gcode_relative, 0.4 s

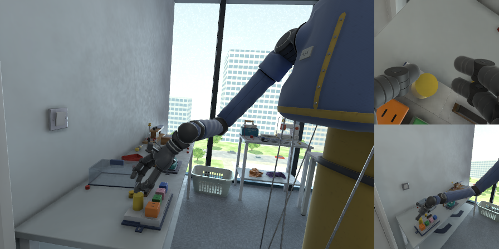R 765 -61 140, 65 -6 -75, 17 -96 23, 41, tips 0 -32 176, 15 31 178, -15 31 178. Base. Camera 700 582 464, -16 -98 -15, -99 15 7

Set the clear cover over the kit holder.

G91 G1 X13.2 Y-29.0 Z15.5 A-9.1 B1.6 C12.3 S26.6
M100 (thumb) 0.0 7.8 -2.1
M100 (index) 0.0 -5.5 -1.0
M100 (middle) 0.0 -5.0 -0.5
